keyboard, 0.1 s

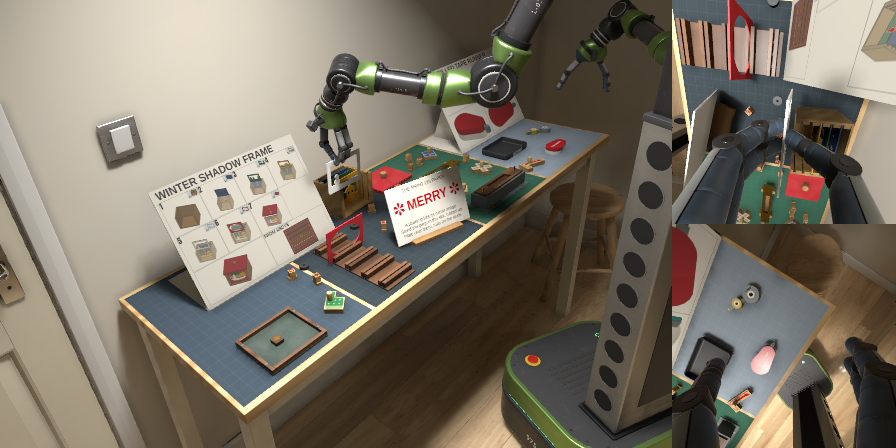R 767 574 1743, -4 99 12, 98 6 -17, 126, tips 0 -75 146, 12 74 147, -12 74 147. L -49 565 1300, 7 100 -7, -72 10 69, 0, tips 0 8 144, 12 -6 146, -12 -6 146. Base. Camera 1590, -5 51 86, 100 9 0

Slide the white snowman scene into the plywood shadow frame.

L> d3 w19
